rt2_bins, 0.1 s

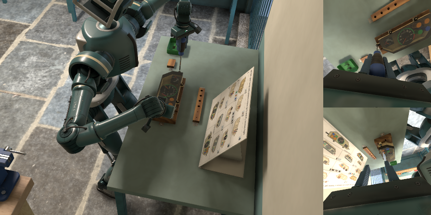R 383 -230 252, 0 67 -74, -100 1 0, 42. L 309 206 232, 2 -1 -100, -52 -85 0, 29. Base. Camera 668 -1096 1256, -22 64 -74, 93 35 3

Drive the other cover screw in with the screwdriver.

0 128 128 128 128 128 128 157 128 128 128 128 128 172 255 128 128 128
